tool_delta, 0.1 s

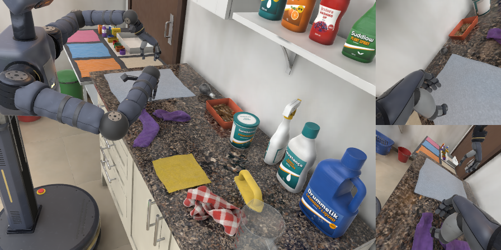R -110 719 1201, 0 100 3, -15 -3 99, 35, tips 15 22 124, 21 71 125, 4 71 125, -13 72 122, -28 74 109. L -126 643 1541, 0 100 0, -100 0 -6, 45, tips 15 -17 124, 21 -76 125, 4 -77 125, -13 -77 122, -28 -78 109. Base. Camera 1509, 7 56 82, 99 -12 0

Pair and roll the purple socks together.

R493496495495499516501t500499500i500501500m500500500r500500500l500500500 L500500500500500500499t500500500i500499500m500500500r500500500l500501500 B500500500
